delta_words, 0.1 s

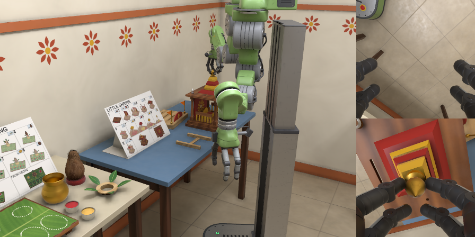R 239 545 2384, 0 100 0, -67 0 74, 22, tips 19 -19 146, 18 19 146, -18 13 144, -18 -13 144. L 157 583 1110, 0 100 0, 23 -1 -97, 92, tips 19 54 147, 18 -54 147, -18 -54 146, -18 54 147. Base. Camera 895, 0 34 94, 100 0 0

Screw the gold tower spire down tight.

R left 7 away 5 ccw 28 close 1t500500501i500500501m500505501r500495501 L right 0 open 1t500500500i500500500m500500500r500500500 B500500500
